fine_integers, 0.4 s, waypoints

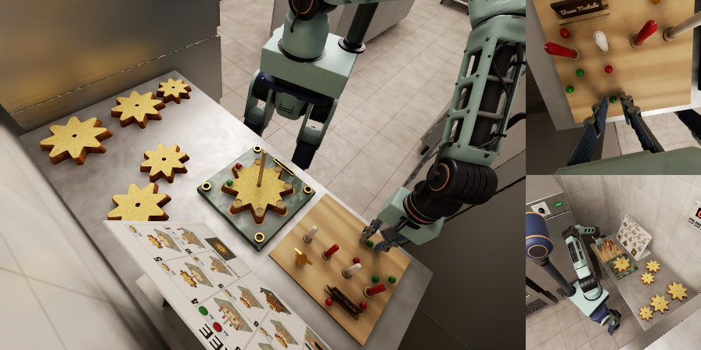R 453 381 36, 0 0 -100, -26 -97 0, 28. Base. Camera 781 153 608, -55 -14 -82, -40 91 11
45283,38118,3633,-31144,4105,-60,2849,0,0,0

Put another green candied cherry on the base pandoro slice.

45294,38106,3486,-31130,4104,-67,1448,-12,10,0
